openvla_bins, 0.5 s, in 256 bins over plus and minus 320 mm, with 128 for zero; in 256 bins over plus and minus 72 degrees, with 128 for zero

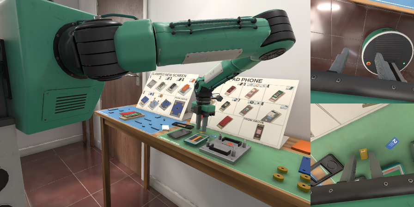R 221 118 838, -3 98 20, 50 19 -84, 27. L -374 3 988, -3 98 20, 70 16 -70, 56. Base. Camera 305, 3 -98 -21

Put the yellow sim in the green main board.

129 129 128 128 128 128 16 128 128 128 128 128 128 130 128 128 128
